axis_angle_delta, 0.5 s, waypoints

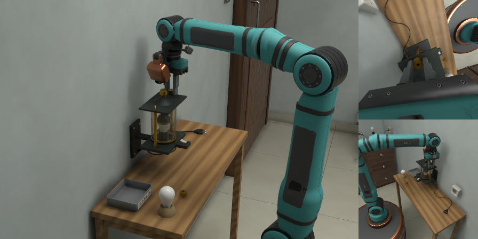R 476 -308 1032, 0 1 -100, -88 48 0, 24. Camera 335 1326 1662, 6 -91 -41, -100 -7 1

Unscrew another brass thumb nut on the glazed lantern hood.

position: -0.2 -0.1 0.5; rotation: -0.01 0.00 1.00 68.8; gripper: 0.0
